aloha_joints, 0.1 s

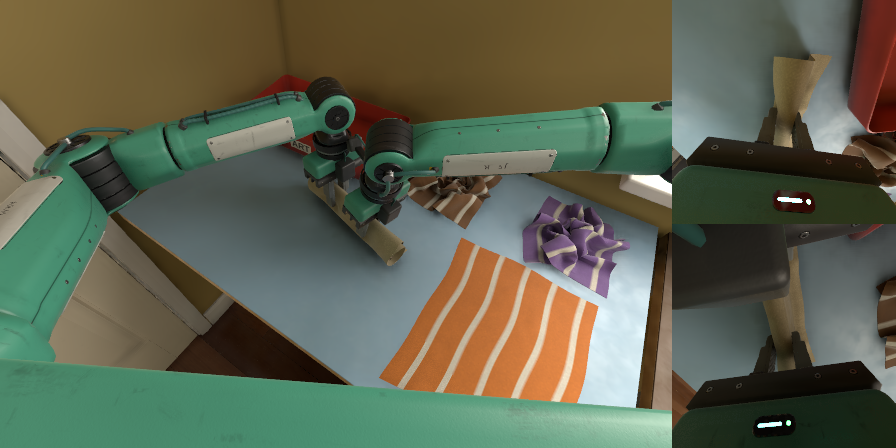R joints 88 26 -103 111 -101 74 -135, 504 -31 48, 8 7 -99, 67 -74 0, 23. L joints 71 22 -78 92 78 -93 -71, 578 35 46, -8 -7 -99, 67 -74 0, 21. Torso joints 551. Base. Head 4 54. Camera 129 5 572, 58 4 -81, 7 -100 0
[1.241, 0.385, -1.368, 1.600, 1.365, -1.619, -1.232, 0.19, 1.541, 0.447, -1.789, 1.935, -1.761, 1.288, -2.350, 0.21, 0.551, 0.000, 0.000, 0.000, 0.071, 0.942]

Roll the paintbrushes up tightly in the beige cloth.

[1.249, 0.393, -1.344, 1.620, 1.376, -1.648, -1.223, 0.17, 1.568, 0.444, -1.784, 1.951, -1.742, 1.296, -2.335, 0.19, 0.551, 0.000, 0.000, 0.000, 0.072, 0.942]
